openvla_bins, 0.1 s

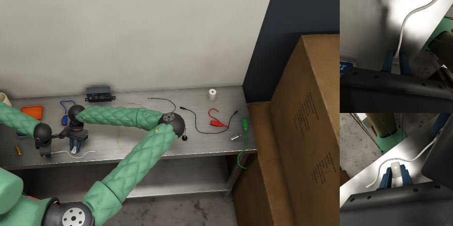R -487 185 1769, -18 88 45, -95 -28 16, 24. L -620 204 1758, -15 55 82, 18 83 -52, 20. Camera 1624, 2 -53 -85

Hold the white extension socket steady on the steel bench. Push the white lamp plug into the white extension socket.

128 125 123 128 128 128 0 128 124 123 128 128 128 0
